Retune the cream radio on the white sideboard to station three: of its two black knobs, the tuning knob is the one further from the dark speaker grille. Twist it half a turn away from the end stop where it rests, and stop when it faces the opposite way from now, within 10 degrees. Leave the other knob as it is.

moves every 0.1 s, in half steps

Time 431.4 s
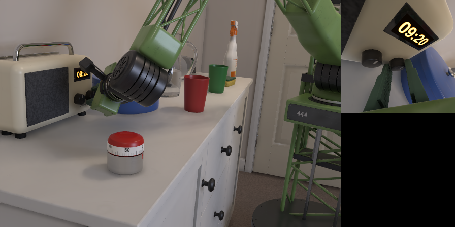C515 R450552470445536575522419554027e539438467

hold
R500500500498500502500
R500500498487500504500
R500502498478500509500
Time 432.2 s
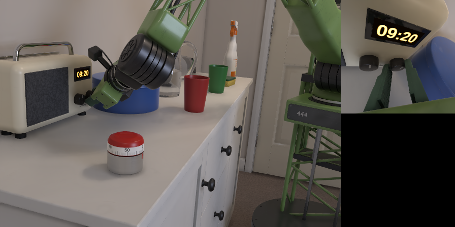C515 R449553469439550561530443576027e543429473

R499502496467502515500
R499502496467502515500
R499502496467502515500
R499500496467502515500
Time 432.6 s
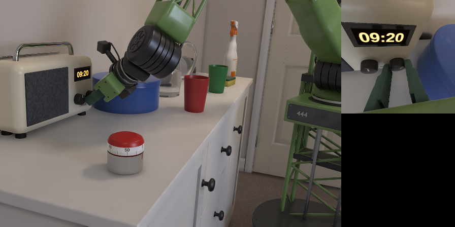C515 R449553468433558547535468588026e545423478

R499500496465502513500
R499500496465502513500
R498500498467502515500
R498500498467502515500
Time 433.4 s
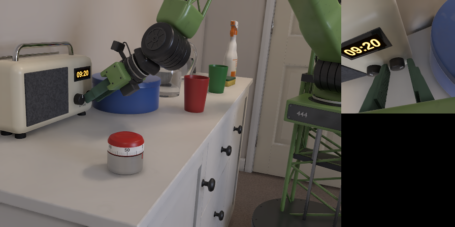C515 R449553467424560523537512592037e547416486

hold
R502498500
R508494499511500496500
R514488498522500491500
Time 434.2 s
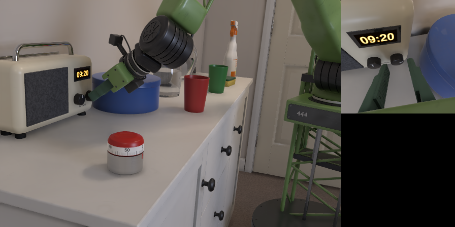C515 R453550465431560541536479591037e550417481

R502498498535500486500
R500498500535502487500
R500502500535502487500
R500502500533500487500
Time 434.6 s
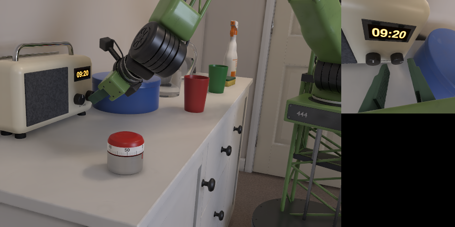C515 R453550465437554557533453582037e548423475

R500498500533500487500
R500500500535500487500
R500502500535500486500
R498500500535500487500
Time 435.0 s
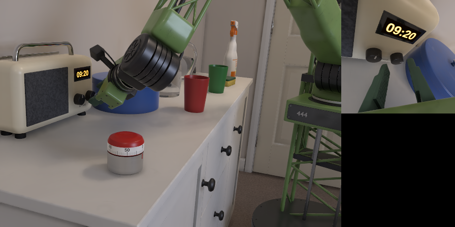C515 R453550465443544569526430566037e545430469

R498500500530500489500
R500500500526500490500
R500498500515500494500
R500500498
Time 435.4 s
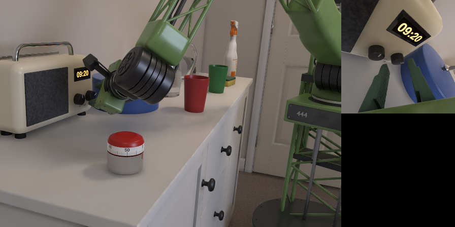C515 R453549465445536575522419555037e543436465

hold
hold
R492506511
R484510522
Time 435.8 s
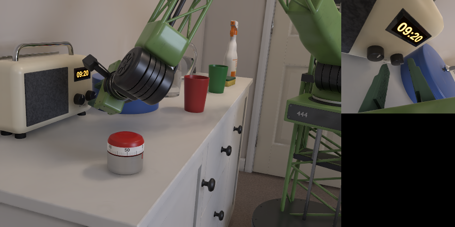C515 R452550467445536575522419555037e542436465

R482512521
R489508514
R495504507
R497500504
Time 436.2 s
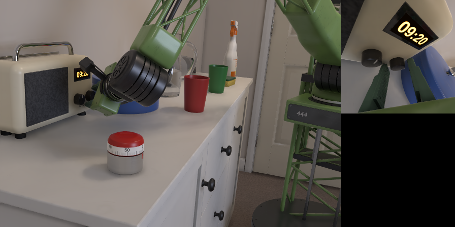C515 R450552469445536575522419555037e540437467

R500500500500500500482
R500500500
hold
hold
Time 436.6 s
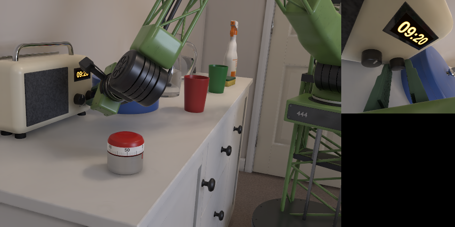C515 R450552470445536575522419555027e540437467

hold
hold
hold
R500500500489500504500
R498502498478500509500
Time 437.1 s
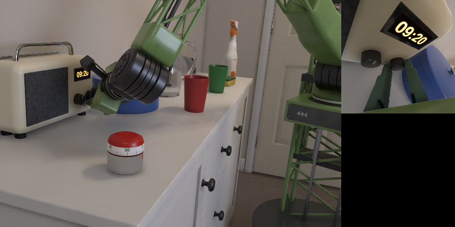C515 R450552469444539573524423559027e540436468

R498502498472500512500
R498502498467500513500
R499502496467500515500
R499502496467500515500
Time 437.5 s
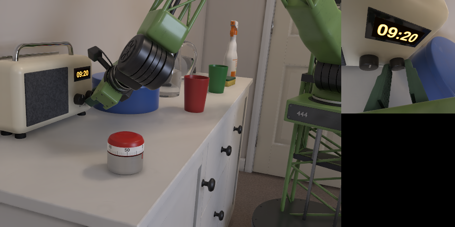C515 R450553469439550562530442576027e542430472

R499502496467500515500
R498502498467502515500
R498502498467502513500
R498500498467502513500
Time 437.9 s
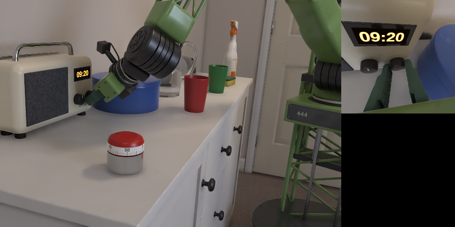C515 R449553468434558548535467588027e545423478

R499500496467502515500
R499500496467502515500
R498500498467502515500
R498498498467502513500
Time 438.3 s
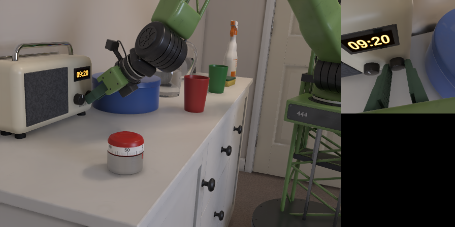C515 R449553467427561532537494593027e546419483

R500498498470502511500
R500498498474502510510
R500498500485502506500
hold
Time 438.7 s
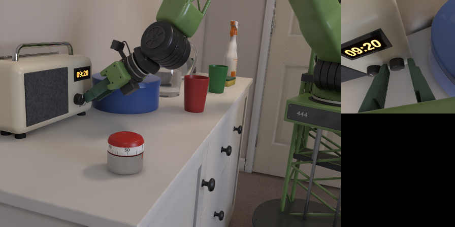C515 R449553467424561523537511592037e547416486

R500502500
R502500500502500500500
R508494499513500496500
R515488496522500491500
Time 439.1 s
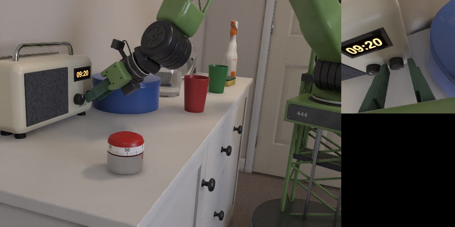C515 R450552467426561527537504593037e547416486

R517486493528500488500
R515486494533500487500
R511492496535500487500
R507494497535500487500
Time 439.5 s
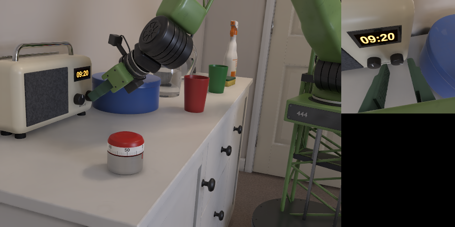C515 R453550465430560540537482591037e550417481

R505498497533500485500
R502500500533502485500
R500500500535500487500
R498502498535500487500
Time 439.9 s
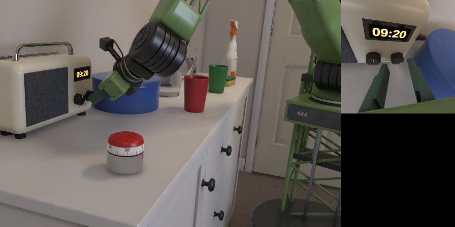C515 R453550465437555555533455583037e548423475

R500498500535500487500
R500502500535500487500
R500500502533500487500
R498500500533500487500
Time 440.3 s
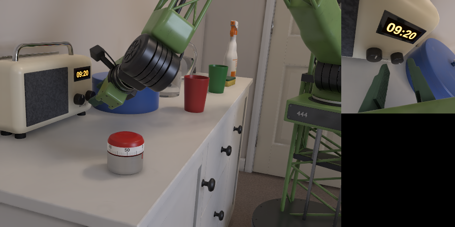C515 R453550465442544569526430566037e545430469

R500500500530500489500
R500500498526500490500
R500500500515500494500
hold
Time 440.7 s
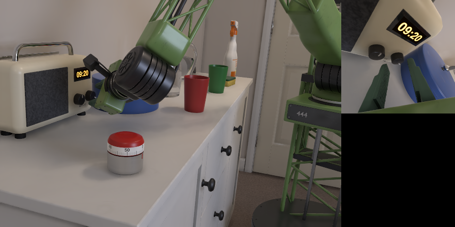C515 R453549465445536575521419555037e543436465

hold
hold
R490506511
R482510521
R482512521
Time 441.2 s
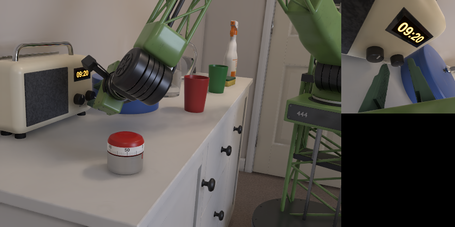C515 R451551467445536575522419555037e541437466

R489506514
R494504509
hold
hold
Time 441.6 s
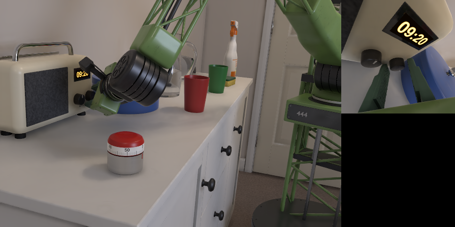C515 R450552470445536575522419555037e540437467

R500500500500500500482
hold
hold
hold
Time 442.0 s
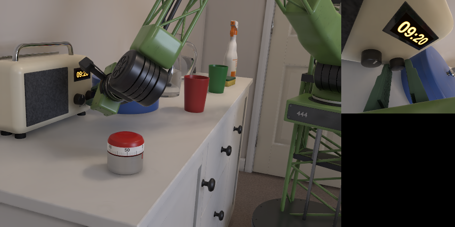C515 R450552470445536575522419555027e540437467

hold
hold
hold
R500500498489500504500
R500502498478500511500
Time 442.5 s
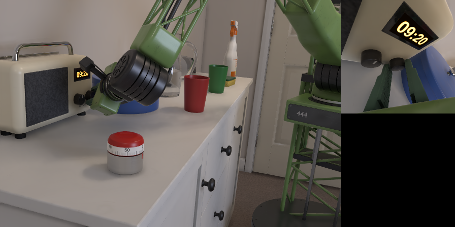C515 R450552470445537575522420556027e540436468

R498502498469500513500
R499502496467500515500
R499502496465502514500
R499502496465502514500
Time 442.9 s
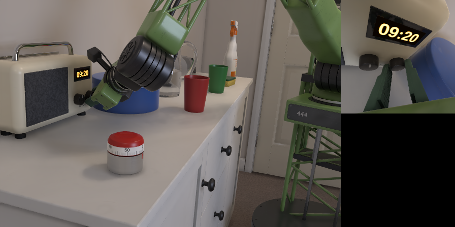C515 R450553469440549563530441575027e543429473

R499500496465500514500
R499500496467500515500
R499500496467500515500
R499500496465502514500
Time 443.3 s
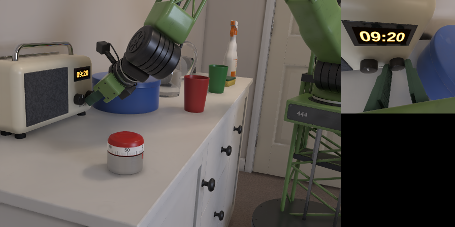C515 R449553468435557550534463586027e545423478

R499500496465502514500
R498500498465502514500
R498498498465502514500
R500498498467502513500
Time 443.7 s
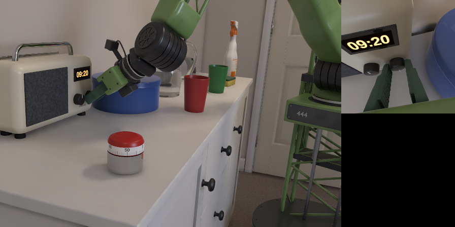C515 R449553467428561532537495593027e546418484

R500498498469502513500
R500498498474502512500
R500498500485500506500
hold
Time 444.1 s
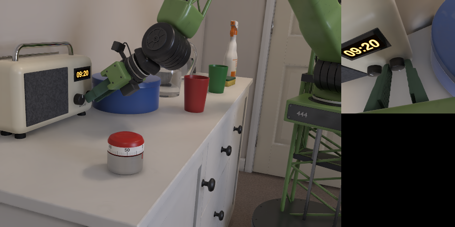C515 R449553466423561520537515592027e547416487

hold
R502498502502502500510
hold
hold
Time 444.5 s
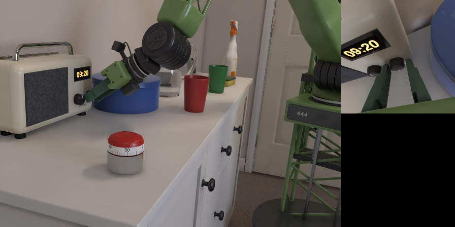C515 R449553466423561521537515592036e547416487

hold
R502500498
R515494494500500502500
R533484487500500502508
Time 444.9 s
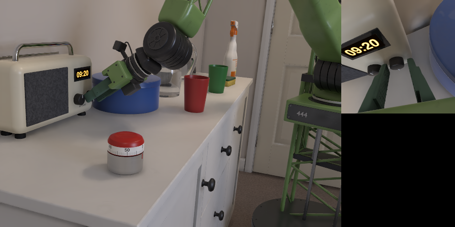C515 R450553466423560521537515592037e548415486

R552464478502500502500
R565446472501500504522
R565434474501500504500
R559430477501500504518
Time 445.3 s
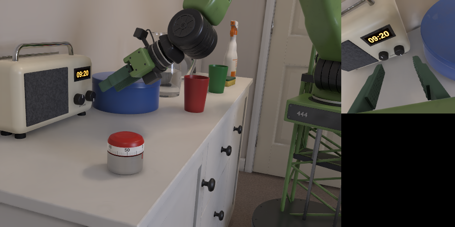C515 R463542461421558521537516592061e560407485

R550434480501500504500
R539444484
R520468491
hold
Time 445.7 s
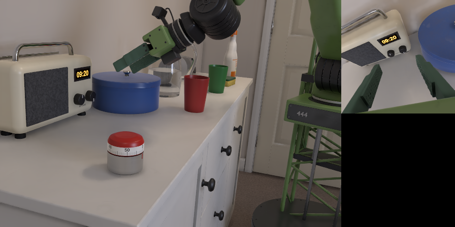C515 R471530457420556522536516592070e571399487

hold
hold
hold
hold
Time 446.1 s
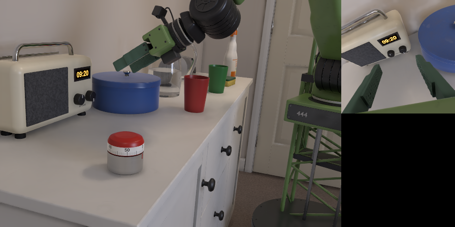C515 R471530457420556522536516592070e571399487

hold
hold
hold
hold
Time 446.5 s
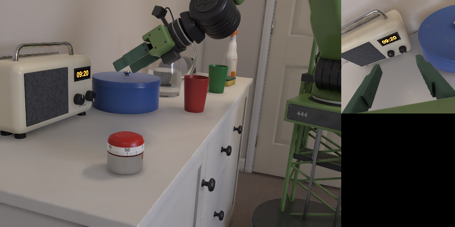C515 R471530457420556522536516592070e570399487

done
